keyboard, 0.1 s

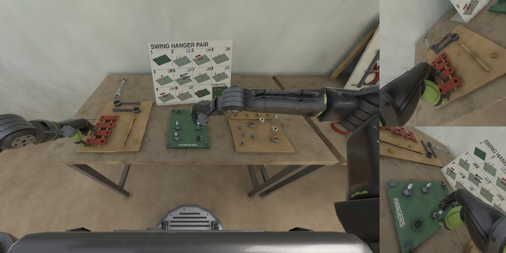R 41 416 373, -3 100 7, -63 -7 77, 20, tips 15 29 124, 24 64 125, 6 65 126, -10 40 64, -22 39 59. L -399 425 290, -1 100 3, 0 3 -100, 21, tips 15 -21 124, 15 -72 126, 6 -43 75, -10 -40 66, -22 -39 60. Base. Head 0 50. Camera 462, 0 77 64, 100 0 0

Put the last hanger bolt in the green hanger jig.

R> d8 r10 w1 e1 z2 middle 0 1 0 ring 0 0 1 L> x1
